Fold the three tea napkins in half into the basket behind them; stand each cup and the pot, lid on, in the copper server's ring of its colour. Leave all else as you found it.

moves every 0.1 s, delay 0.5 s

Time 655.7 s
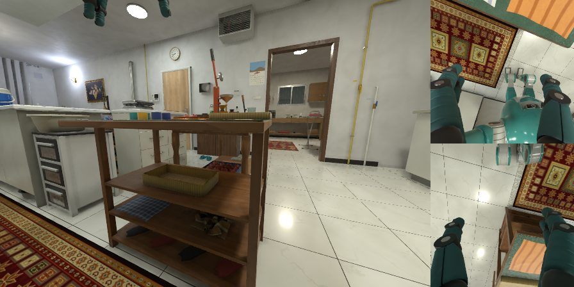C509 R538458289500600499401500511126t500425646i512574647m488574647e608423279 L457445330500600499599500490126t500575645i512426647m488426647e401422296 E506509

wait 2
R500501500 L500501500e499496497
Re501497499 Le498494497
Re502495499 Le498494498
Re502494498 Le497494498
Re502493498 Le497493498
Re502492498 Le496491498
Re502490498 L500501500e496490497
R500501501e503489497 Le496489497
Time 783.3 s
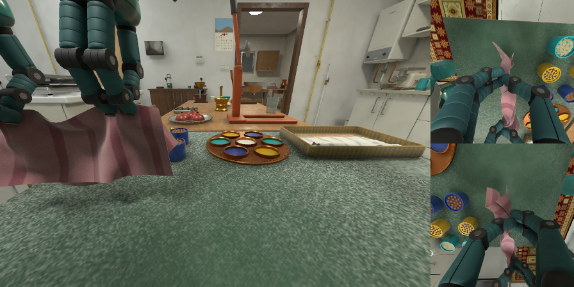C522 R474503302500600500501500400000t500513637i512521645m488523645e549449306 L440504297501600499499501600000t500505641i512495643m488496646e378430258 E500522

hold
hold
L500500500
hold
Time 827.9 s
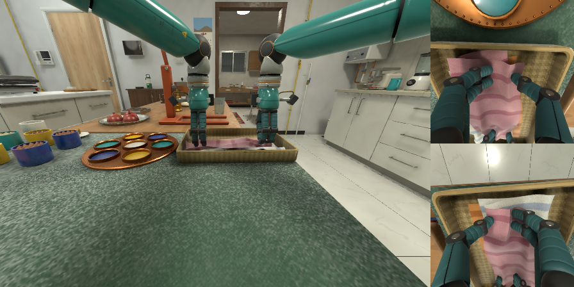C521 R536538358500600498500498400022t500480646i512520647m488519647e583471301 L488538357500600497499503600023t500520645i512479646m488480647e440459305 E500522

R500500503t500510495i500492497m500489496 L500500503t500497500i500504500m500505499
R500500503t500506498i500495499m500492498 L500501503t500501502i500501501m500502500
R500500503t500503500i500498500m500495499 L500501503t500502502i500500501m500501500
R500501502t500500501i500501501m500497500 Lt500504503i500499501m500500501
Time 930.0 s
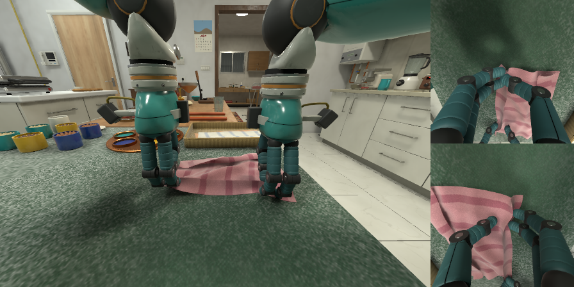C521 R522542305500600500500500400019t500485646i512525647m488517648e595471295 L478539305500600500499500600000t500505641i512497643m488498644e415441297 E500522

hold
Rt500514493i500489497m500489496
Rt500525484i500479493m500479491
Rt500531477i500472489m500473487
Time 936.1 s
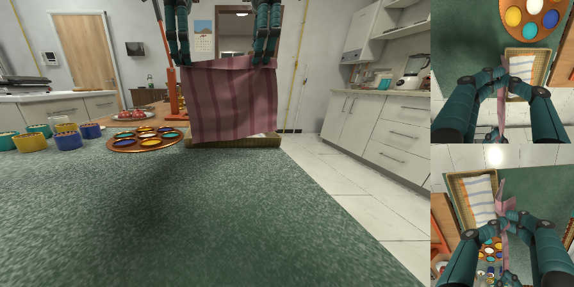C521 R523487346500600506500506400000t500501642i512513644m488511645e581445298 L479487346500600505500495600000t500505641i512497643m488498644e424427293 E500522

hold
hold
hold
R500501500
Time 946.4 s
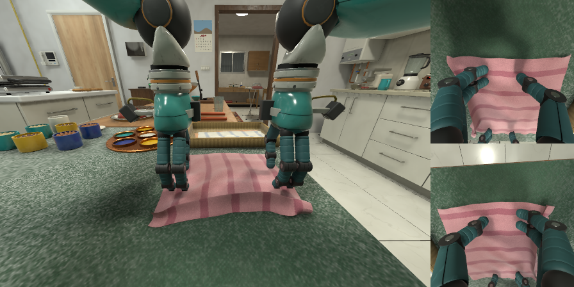C521 R528541310500600501500501400046t500468646i512531647m488531647e600470293 L482541311500600500500500600046t500533646i512469646m488469646e419444299 E500522

hold
Rt500506500i500496501m500496501 Lt500495500i500504501m500504500
hold
Rt500506500 Lm500504500
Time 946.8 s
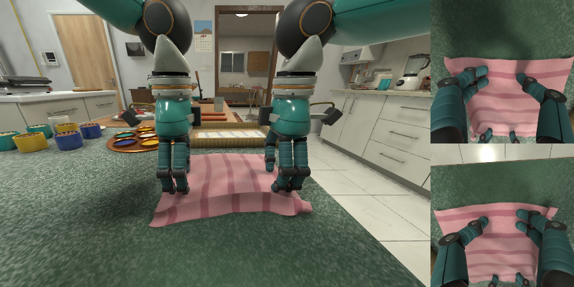C522 R529539308500600501499501400045t500468646i512531646m488530646e600467290 L482538309500600500500500600046t500533645i512469646m488469646e421440297 E500522

Rt500506500i500495500m500495500 Lt500499500i500500501m500504500
Rt500506500i500495500m500494500 Lm500504500
Rt500506500i500495500 Lm500504500
Rt500506500i500495500m500499500 Lm500504500
Rt500506500i500494500 Lm500504500
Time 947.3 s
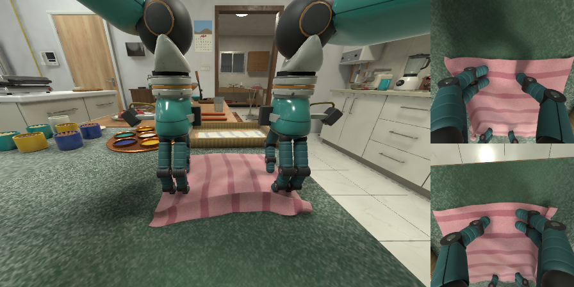C522 R529538308500600500499500400039t500473646i512529647m488529647e600467290 L482538309500600500501500600044t500531646i512469646m488472646e421440298 E500522

Rt500506500i500499500 Lm500504500
Rt500506500 Lm500504500
Rt500506500 Lm500504500
Rt500506500i500499500 Lm500504500
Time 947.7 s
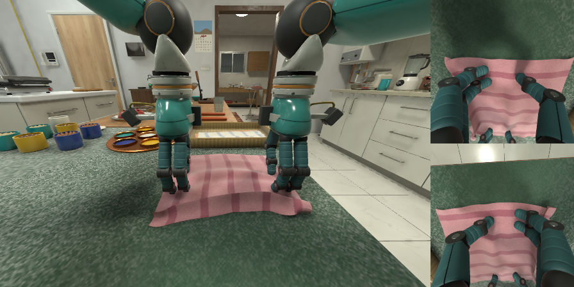C522 R529538308500600500500500400031t500479646i512528647m488528647e600467290 L482538309500600500501500600042t500531646i512469646m488476646e421440298 E500522

Rt500507500i500499500m500499500 Lm500504500
Rt500507497i500494499m500495499 Lm500504500
Rt500520490i500483496m500484496 Lm500504500
Rt500529481i500473491m500474491 Lm500504500
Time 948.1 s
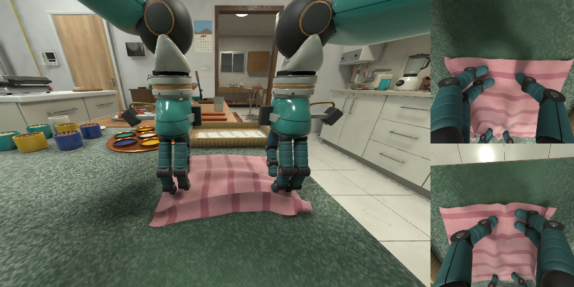C522 R529538308500600500499500400026t500485646i512529647m488529647e600467290 L482538309500600500501500600039t500531646i512469646m488481646e421440298 E500522

Rt500528480i500472490m500474490 Lm500504500
Rt500518488i500481493m500480493 Lm500504500
Rm500482493 L500505500m500504500
Lm500504500
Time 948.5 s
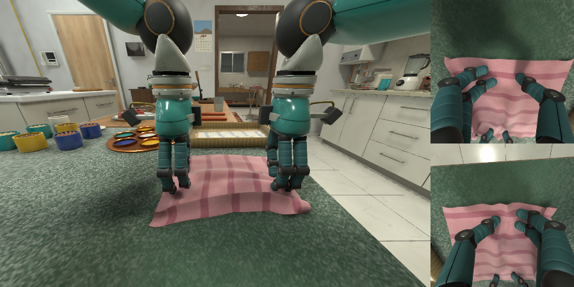C522 R529538308500600501499501400020t500491645i512530647m488527647e600467290 L482538309500600500501500600037t500531646i512469646m488485646e421440298 E500522

Rt500518488i500481492m500481492 Lm500504500
Lm500504500
Lm500505500
R500502500t500518487i500480492m500480492 Lm500505500
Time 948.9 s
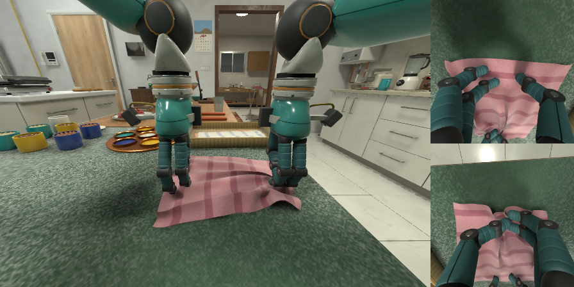C521 R528543310500600501500501400000t500505638i512516644m488515644e600470293 L482542311500600500500500600035t500531646i512469646m488489646e420443299 E500522

Lm500505500
Lt500493498i500504499m500504498
Lt500479494i500515497m500514493
Rt500519486i500480491m500480491 Lt500468487i500524493m500522487
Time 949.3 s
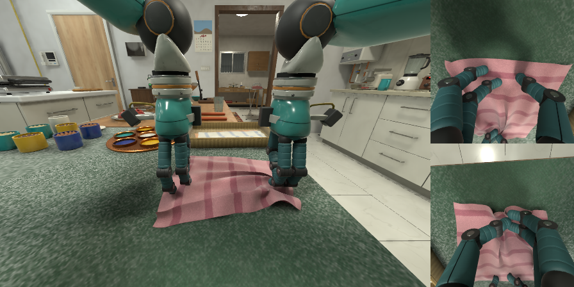C521 R528543311500600501500501400000t500506639i512516644m488516644e600470293 L482542311500600500500500600033t500531646i512469646m488494646e420443299 E500522

Lt500470486i500528492m500523487
Lt500479489i500523492m500518490
Lt500486494i500513496m500513493
Ri500479491 Lt500486494
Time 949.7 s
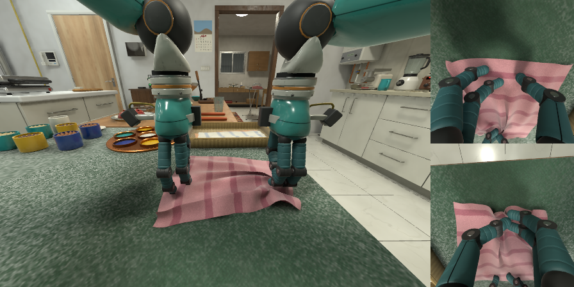C522 R529539308500600501499501400000t500506639i512516645m488515644e600467290 L482538309500600500501500600027t500528645i512471646m488497646e421440298 E500522

Lt500485493i500509497
Lt500484492i500510496
L500501500t500483491i500511495
hold
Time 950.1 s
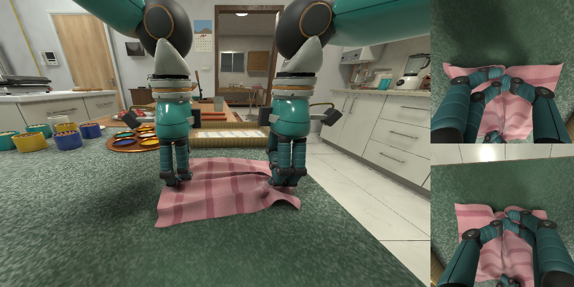C521 R528542311500600501500501400000t500506639i512516645m488515644e600470293 L482543311500600500499500600000t500506637i512494640m488511640e420444299 E500522

Lt500483490i500511494
hold
Li500512494
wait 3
R501501500 L500500500
R501499500 L500498500
R500497499 L500497501
R500496499 L500496501
R500495500 L500495500
R500494501 L500494500
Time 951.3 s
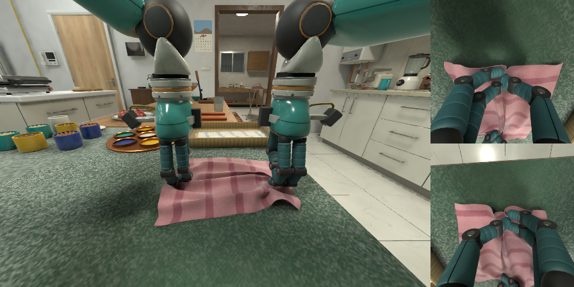C521 R528543311500600501500501400000t500506639i512516645m488515644e600470293 L482543311500600500499500600000t500504639i512495642m488510641e420444299 E500522

R500494500 L500494500
R499494500 L500495500
R499495500 L500495500
R500495500 L500495500
